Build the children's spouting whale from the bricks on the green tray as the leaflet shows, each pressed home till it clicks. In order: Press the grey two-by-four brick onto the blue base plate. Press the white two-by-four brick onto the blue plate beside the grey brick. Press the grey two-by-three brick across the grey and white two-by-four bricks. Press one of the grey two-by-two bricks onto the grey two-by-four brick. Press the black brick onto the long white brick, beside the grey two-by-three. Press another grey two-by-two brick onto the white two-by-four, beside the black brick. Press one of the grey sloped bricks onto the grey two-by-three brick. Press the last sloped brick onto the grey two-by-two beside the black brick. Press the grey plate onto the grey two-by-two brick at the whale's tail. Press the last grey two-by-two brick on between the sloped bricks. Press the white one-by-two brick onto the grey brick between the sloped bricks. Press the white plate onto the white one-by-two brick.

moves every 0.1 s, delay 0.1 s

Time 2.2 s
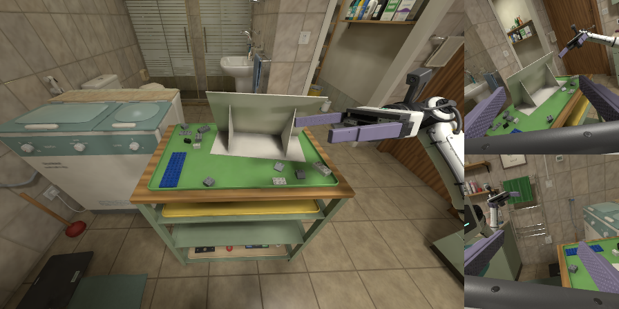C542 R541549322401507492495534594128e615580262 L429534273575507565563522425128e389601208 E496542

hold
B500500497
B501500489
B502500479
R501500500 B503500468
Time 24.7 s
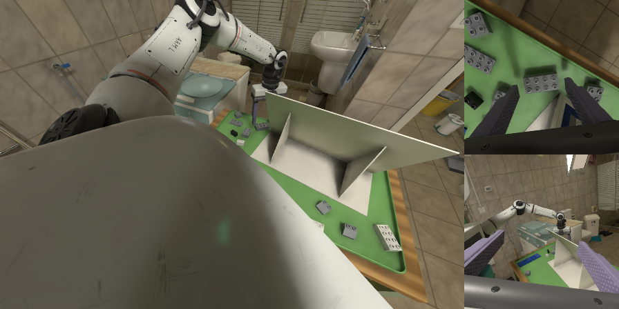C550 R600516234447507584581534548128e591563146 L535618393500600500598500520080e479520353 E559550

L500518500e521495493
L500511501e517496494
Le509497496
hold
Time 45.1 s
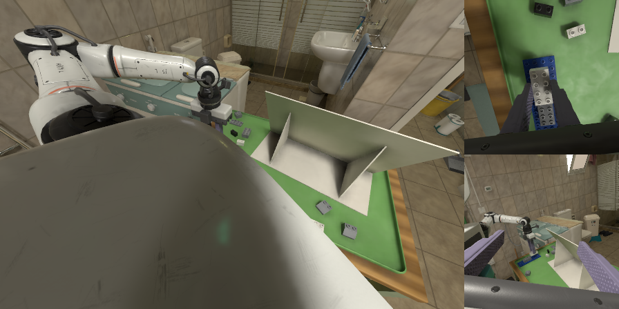C550 R600516234447507584581534548128e591563146 L482614356500600500589500455030e411532337 E559550

L500509500
L500511500
L500509500
L499507499
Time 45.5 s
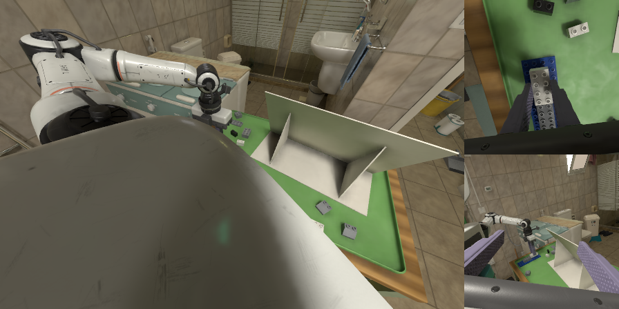C550 R600516234447507584581534548128e591563146 L481619356500600500589500455030e411533337 E559550

L499505499
L500503499
L501502500
hold
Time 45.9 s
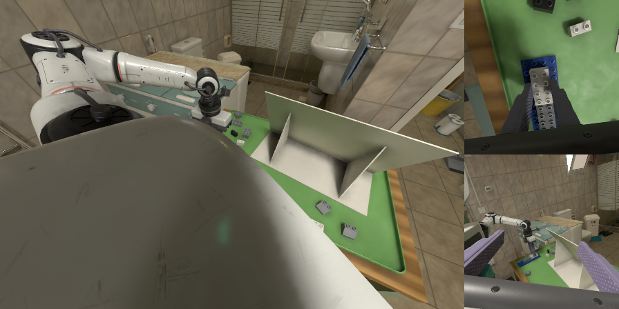C550 R600516234447507584581534548128e591563146 L481620356500600500589500455030e411533337 E559550

hold
L500503500500500500500
L500505500
L500506500
L500508500
L500510500
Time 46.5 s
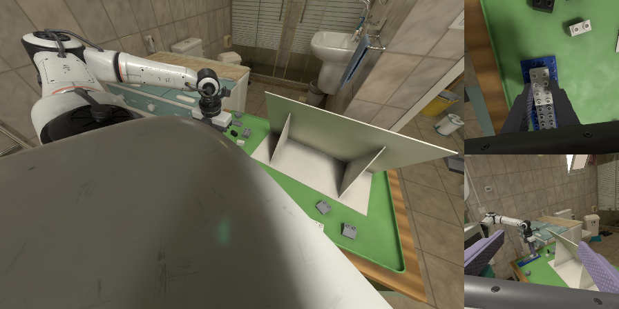C550 R600516234447507584581534548128e591563146 L481621356500600500589500455030e411533338 E559550

L500511500
L500511500
L500512500
hold
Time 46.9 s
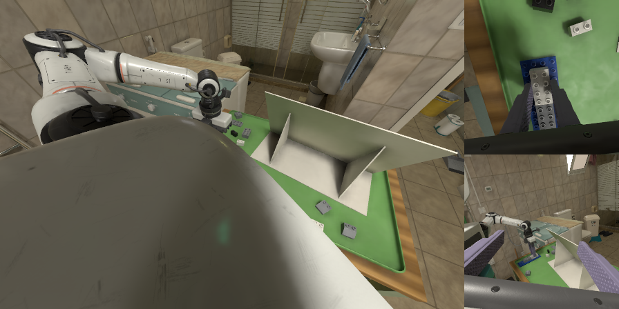C550 R600516234447507584581534548128e591563147 L481622356500600500589500455031e412533339 E559550

hold
hold
L500506500
L500502500499500500514
L500501500
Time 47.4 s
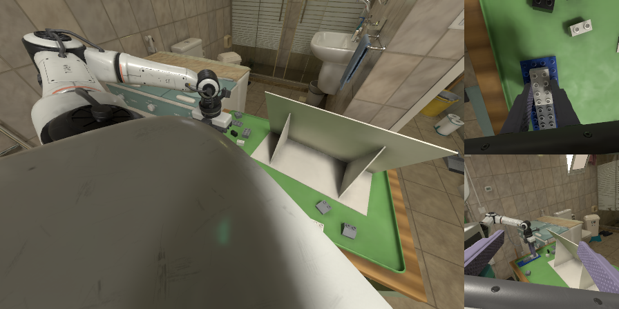C550 R600516234447507584581534548128e591563146 L481621356500600500589500455031e412533338 E559550

hold
hold
L500501500500500500500
hold
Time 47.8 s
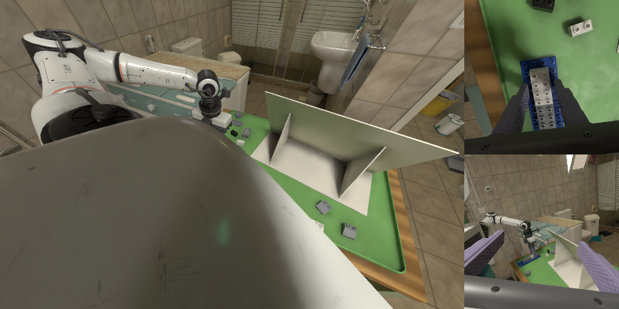C550 R600516234447507584581534548128e591563146 L481622356500600500589500455045e411533338 E559550

L500498499500500500519
L500492500500501500500
L502486502501504499500
L508487506502509499500
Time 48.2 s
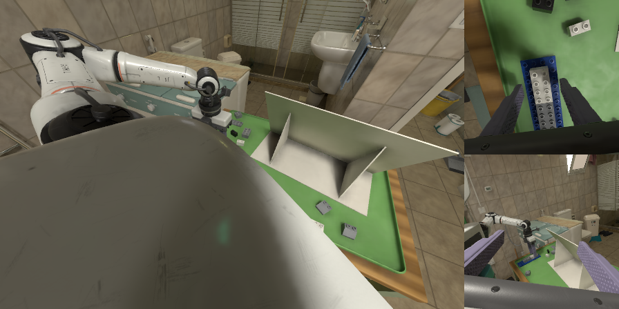C550 R600516234447507584581534548128e591563146 L482618356500600501588500453063e411533337 E559550

L513491509503515499500
L515496511503517498500
L515497512503517497500
L515498511503518497500
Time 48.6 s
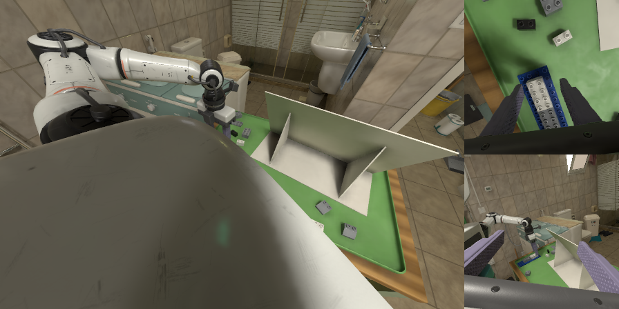C550 R600516234447507584581534548128e591563146 L487616360503600504577500436064e413533339 E559550

L515499510503518497500
L514499511503517497500
L513499511503517497500
L513499510502517497500
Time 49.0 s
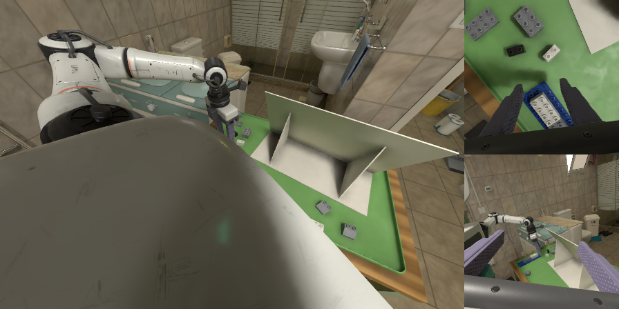C550 R600516234447507584581534548128e591563146 L494615365510599507554501416064e416534341 E559550

L514499510502517496500
L514499511502517496500
L513499510502518496500
L514499510501518496500
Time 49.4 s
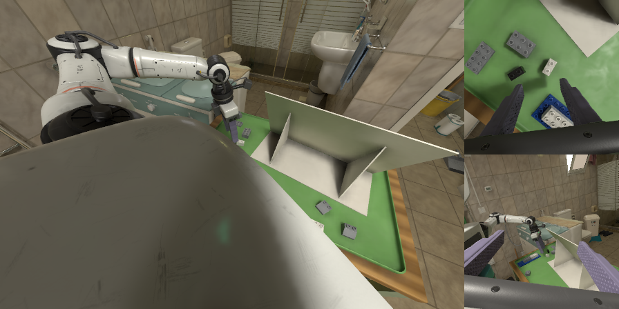C550 R600516234447507584581534548128e591563146 L499615369516598506533500406064e417535342 E559550

L513500511501517496500
L514500511501517496500
L514500511501517496500
L514499511500517495500
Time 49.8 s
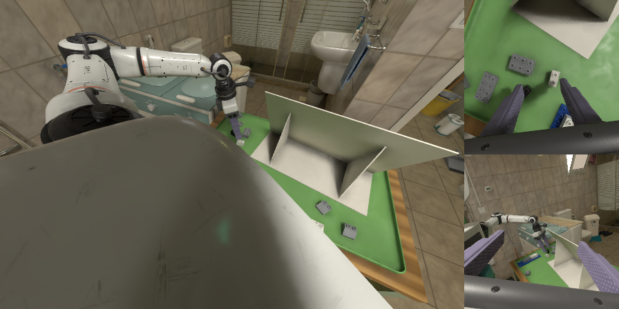C550 R600516234447507584581534548128e591563146 L505615373523597502507500400064e420536344 E559550

L515500511500517495500
L515500512500518496500
L516501512500517496500
L514503511499515496500
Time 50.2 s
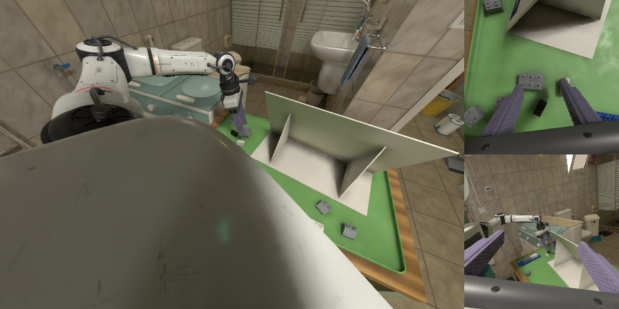C550 R600516234447507584581534548128e591563146 L512614378529595494481500402064e425538347 E559550

L511504509499512497500
L507505506500509498500
L503506503500506499500
L501504501
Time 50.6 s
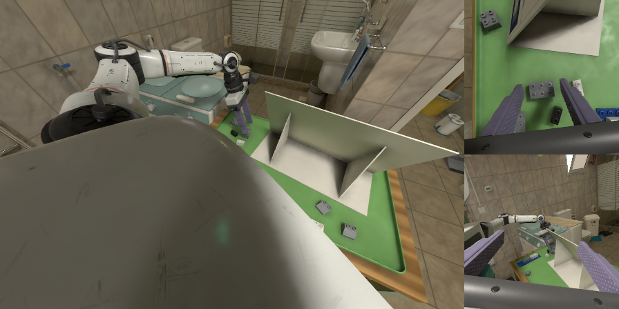C550 R600516234447507584581534548128e591563146 L516616382532594488464500407063e432541350 E559550

hold
hold
L499509500
L498518501501501500500
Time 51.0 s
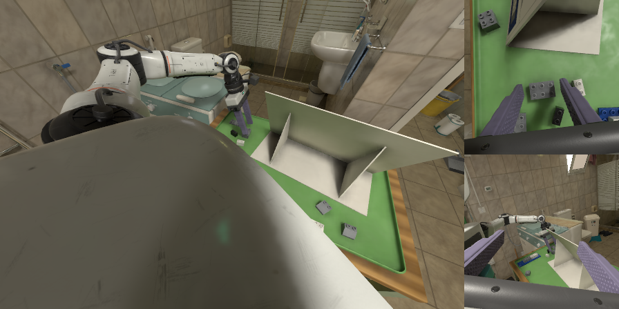C550 R600516234447507584581534548128e591563146 L516617382532594487463500407063e433541351 E559550

L499518501
L500512500
hold
L500502500
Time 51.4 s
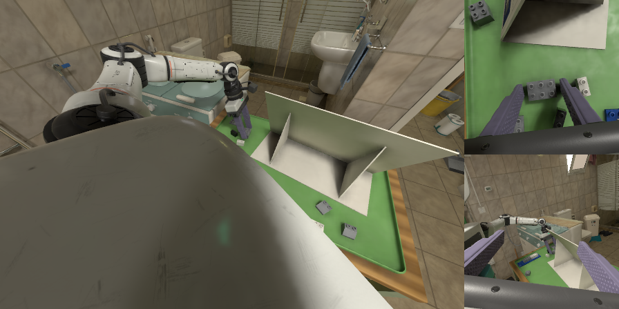C550 R600516234447507584581534548128e591563146 L516624382531594488462500407063e433542351 E559550

hold
L500500500500500500460
L500500500500500500460
L500499500500500500460
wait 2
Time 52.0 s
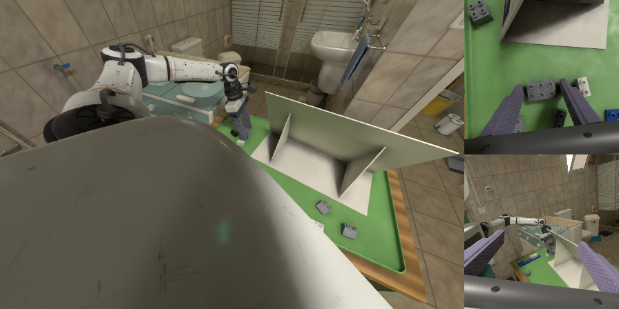C550 R600516234447507584581534548128e591563146 L516624382531594488462500407063e433542351 E559550

L500500500500500500460
L500500500500500500490
L500500500500500500490
L499496499500501500490
L496488497499502499500
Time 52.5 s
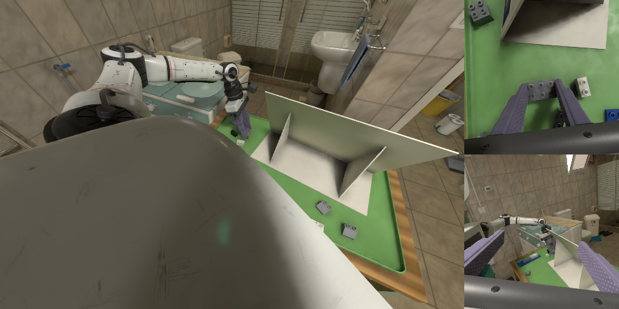C550 R600516234447507584581534548128e591563146 L516624382531594488462500407047e433542351 E559550

L489480490499504499500
L479475479500507499500
L471476471500508499500
L466482468499507499500e465489479
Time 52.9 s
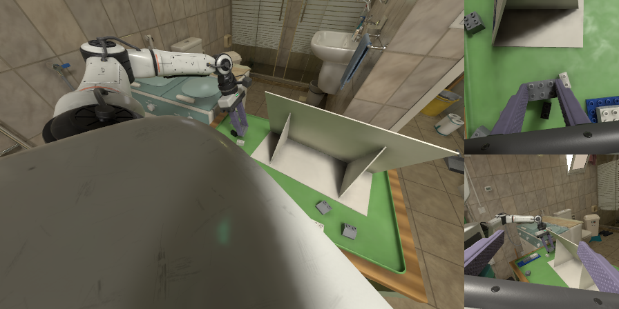C550 R600516234447507584581534548128e591563146 L509615376532594485455501410047e427539348 E559550

L465489467498505500500e464490475
L464494465498503500500e467490473
L464497465499501501500e468488470
L464501465500499501500e469488466
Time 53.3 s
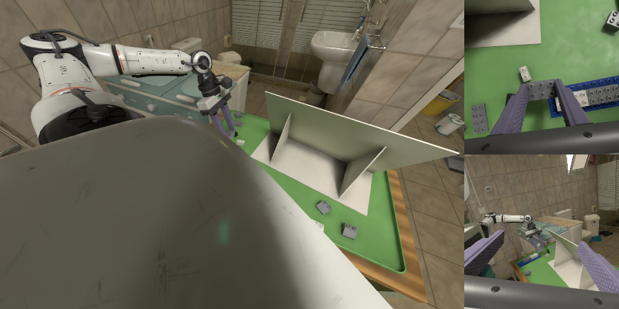C550 R600516234447507584581534548128e591563146 L494610361531593483450501413047e411534337 E559550

L467504469500498501500e474488467
L473507474499497501500e479490471
L480508481499497501500
L488509488500497501500
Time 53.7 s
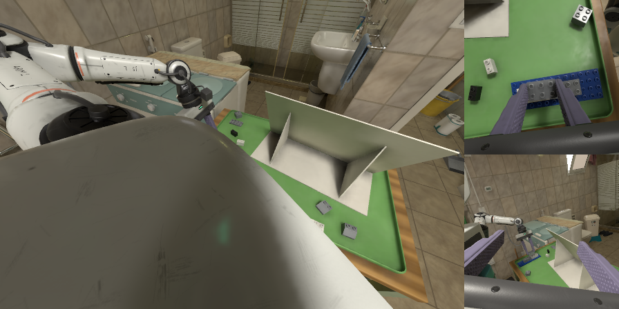C550 R600516234447507584581534548128e591563146 L481612349531594484453500412047e399528323 E559550

L493507493
L497504497
hold
hold
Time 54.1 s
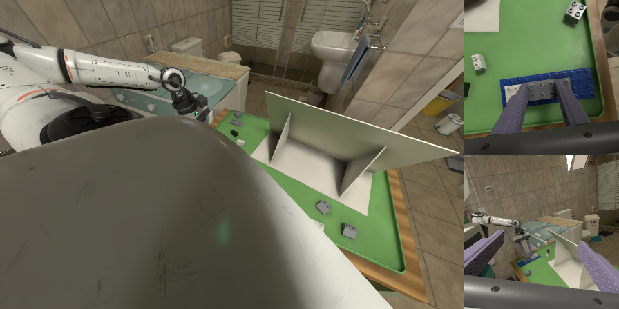C550 R600516234447507584581534548128e591563146 L478615346530594485455500411047e397527319 E559550

hold
L500502501
L500505501
L500505501
L500504500
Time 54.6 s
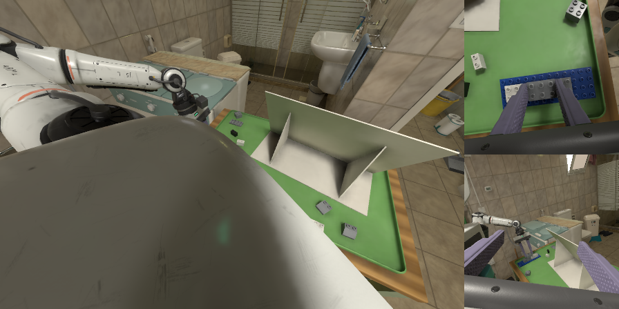C550 R600516234447507584581534548128e591563146 L478616346530594485455500411047e397527320 E559550

hold
hold
hold
L500503500
L500506500
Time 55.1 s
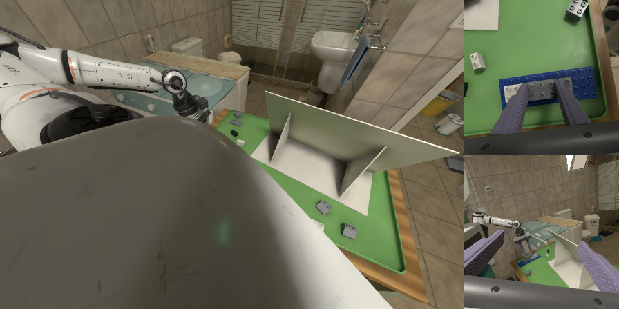C550 R600516234447507584581534548128e591563146 L478616347530594485455500411047e397527320 E559550

L500508500
L500509500
L500509500500500501500
L499510500
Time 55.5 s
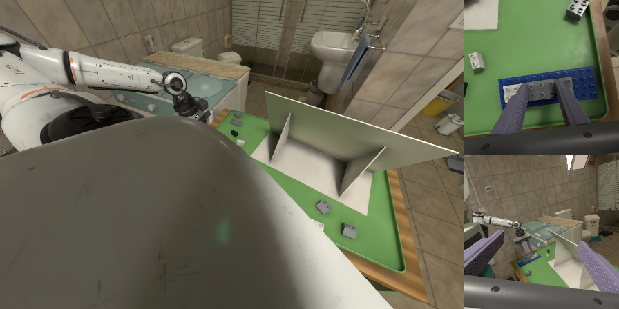C550 R600516234447507584581534548128e591563147 L478617347531594485455500411047e397527321 E559550

L499511500
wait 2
L500506500
L500501500500500500513
hold
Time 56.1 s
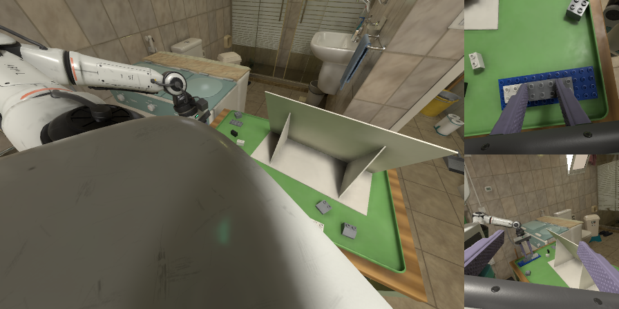C550 R600516234447507584581534548128e591563147 L478617347531594485455500411047e397527321 E559550

L500500500
hold
L500498500500500500488
L500490500
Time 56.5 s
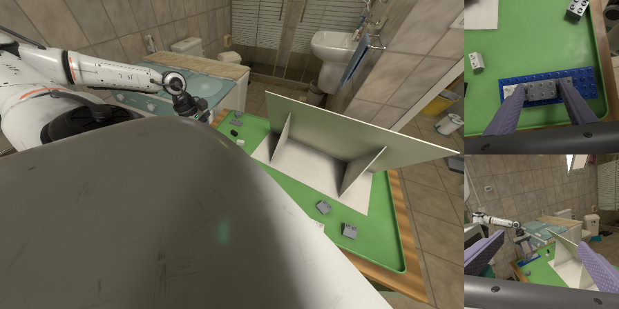C550 R600516234447507584581534548128e591562146 L478617346531594485455500411060e397527320 E559550

L500480503500499500500
L501477519500496499500e500503500
L503480537499494498500e505508510
L506489548499493498500e511510520
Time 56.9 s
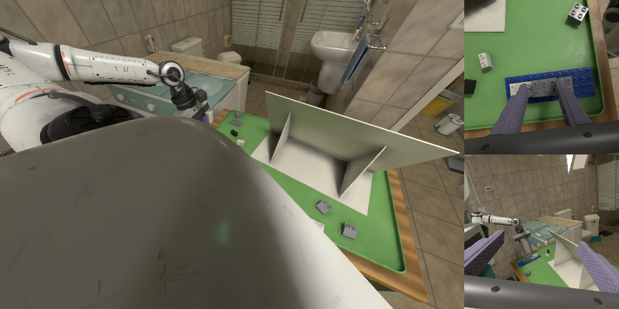C550 R600516234447507584581534548128e591562146 L478610350532594486458501409048e397526319 E559550

L510499552499492498500
L514506551499492498500
L517508551500492499500
L521509549501493500500
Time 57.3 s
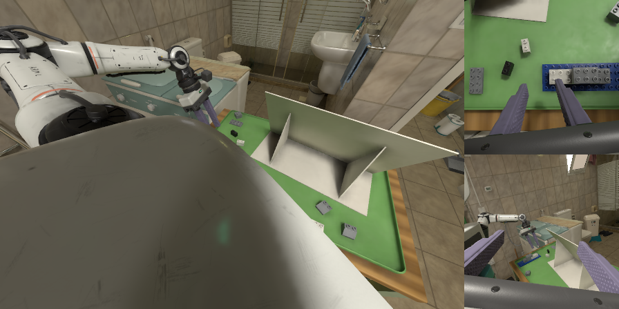C550 R600516234447507584581534548128e591563146 L482608371536592487468500405048e404531330 E559550

L526510546501493500500
L532511543501493501500
L537510538501494502500
L543509531502495502500
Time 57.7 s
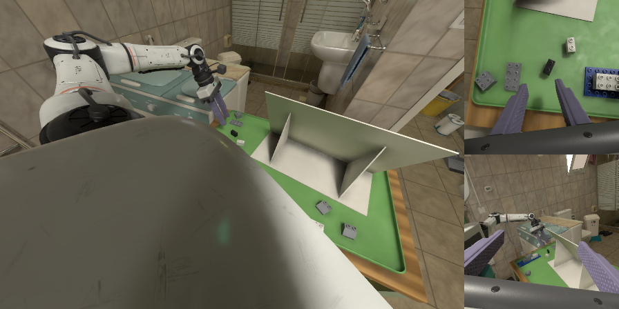C550 R600516234447507584581534548128e591563146 L494612391537592491478499403048e419536343 E559550

L547508525502495502500
L550506517502496503500
L552504510502497504500
L553502503501497504500
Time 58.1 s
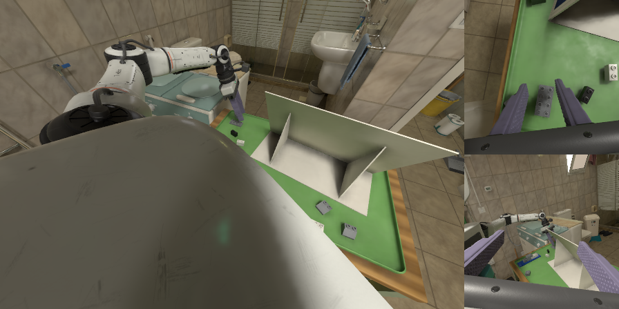C550 R600516234447507584581534548128e591563146 L514615402535594494484499401048e438542353 E559550

L552501497501497504500e547502509
L551499491502498505500
L550497487502499505500
L549498483501500505500
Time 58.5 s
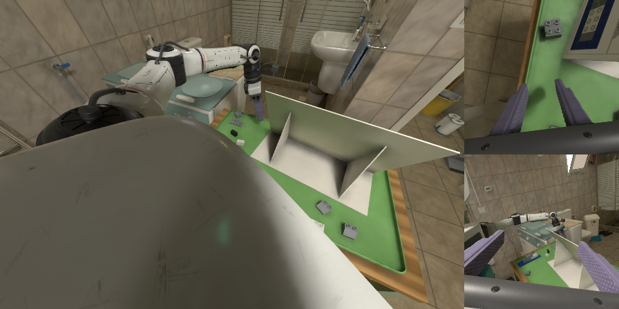C550 R600516234447507584581534548128e591562146 L536615401528596496488500401048e459544356 E559550

L547498481501500505500
L540498481501500505500
L531499483501501504500
L522501487501501503500
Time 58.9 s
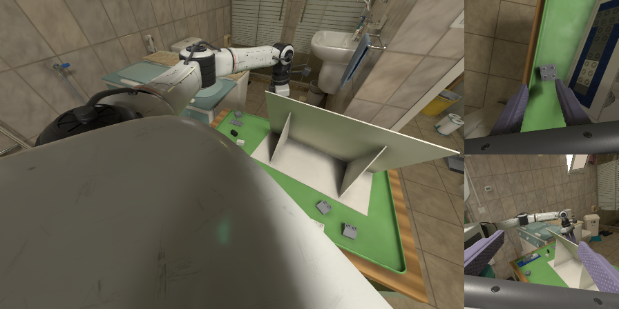C550 R600516234447507584581534548128e591562146 L556614393520598497488500401048e479543355 E559550

L514503491
L507502495
L502501499500500500500
hold
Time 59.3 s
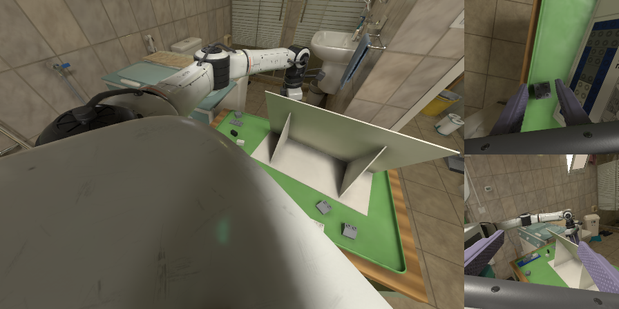C550 R600516234447507584581534548128e591562146 L563615388517598498487500401048e486543353 E559550

hold
L500510500
L499519501500499500500
L499518501
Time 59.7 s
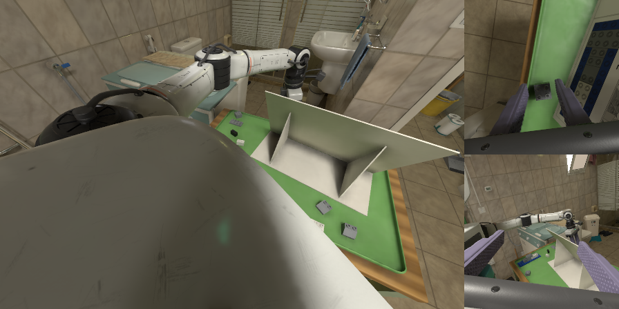C550 R600516234447507584581534548128e591562146 L563616388517598498487500401048e487544352 E559550

L500511501
L500505500
hold
hold
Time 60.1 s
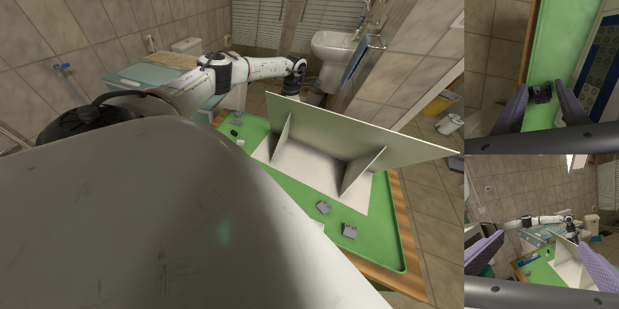C550 R600516234447507584581534548128e591562146 L563622389517598498488500401048e487547352 E559550

L500500500500500500460
L500500500500500500460
L500500500500500500460
hold
L500500500500500500462
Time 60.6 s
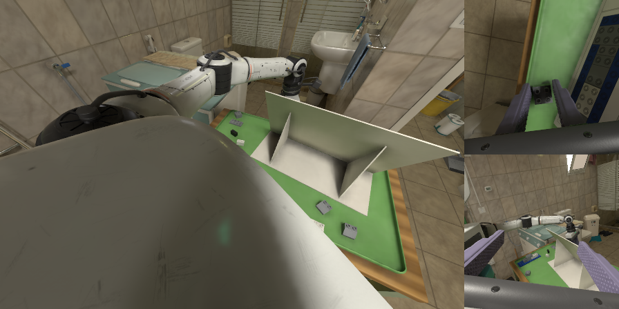C550 R600516234447507584581534548128e591562146 L563622389517598498488500401031e487547352 E559550

hold
L500499500
L500492500
L500484500
L500477500
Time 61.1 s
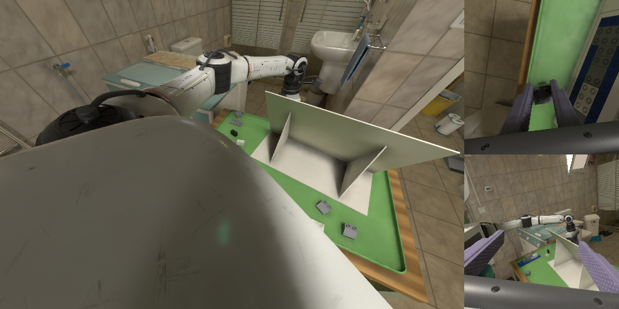C550 R600516234447507584581534548128e591562146 L563620389517598498488500401030e487546352 E559550

L500475500500501501500
L500480500
L500487500499500500500
L500493500500499499500
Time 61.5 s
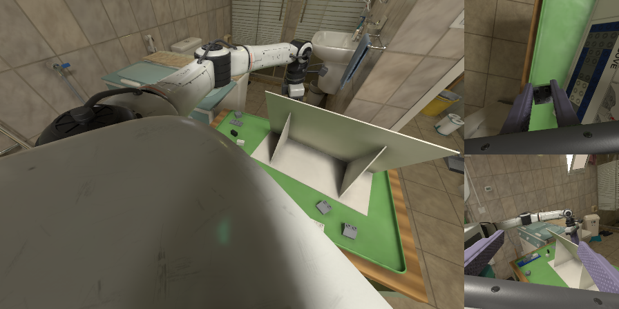C550 R600516234447507584581534548128e591562146 L563611389517599498487500401030e487542352 E559550

hold
L500500500500500500500
L500501500
B500500501
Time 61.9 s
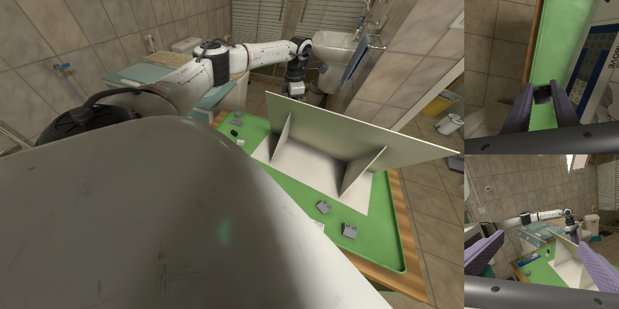C550 R600516234447507584581534548128e591562146 L563609389517598498488500401030e486541353 E559550

B500500508
B500500521
L499500501 B500500535
R499500502 B500500548
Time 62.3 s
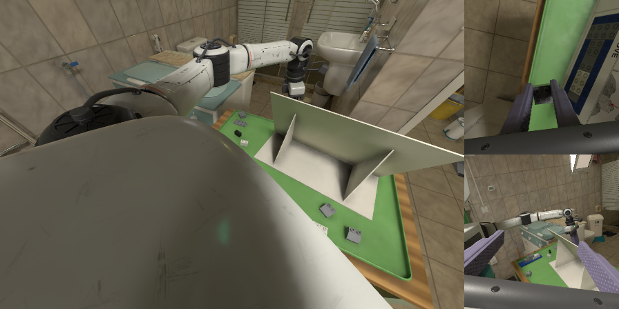C550 R600516234447507584581534548128e590562145 L563609389517599498488500401030e488541353 E559550

L498500501 B500500559
B500500567
R500500501 B500500571
B500500571
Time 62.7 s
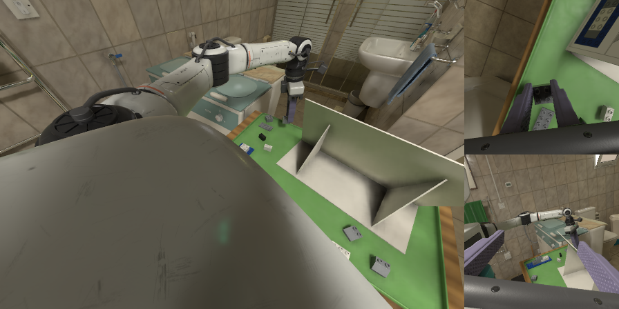C550 R600516234447507584581534548128e589562143 L562609389517598498488500401030e489541353 E559550

B500500569
L500500500 B500500563
B500500555
B500500543
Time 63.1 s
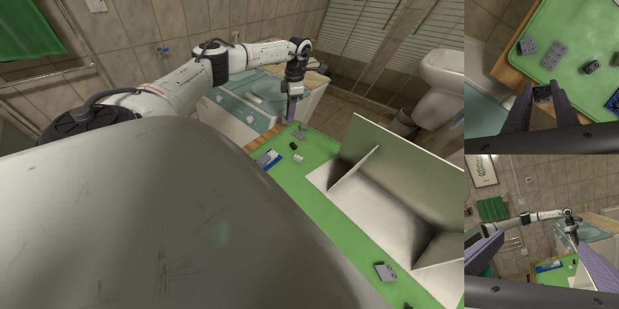C550 R600516234446507584581534548128e590562144 L562610389518598498488500401030e488541353 E559550

R500500499 L501500499 B500500530
B500500515
R501500498 L502500499
R501500498
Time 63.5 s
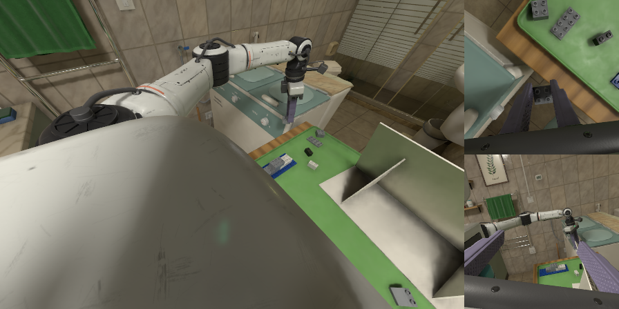C550 R600516234447507584581534548128e591562146 L563610389518598498488500401030e486541353 E559550

hold
hold
hold
E491500
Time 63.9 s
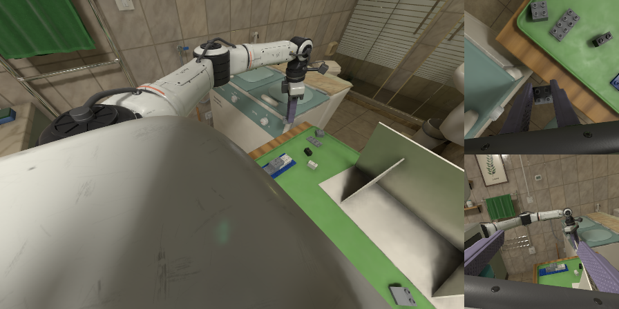C550 R600516234447507584581534548128e591562146 L563610389517598498488500401030e486541353 E559550

E466500
E432500
E401500
E382500
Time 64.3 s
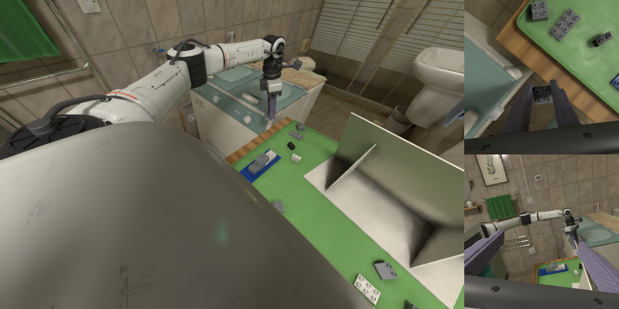C550 R598516252433507574571534561128e604562164 L535610398517598501505500400030e465541349 E549550

E379500
E394500
E425500
hold
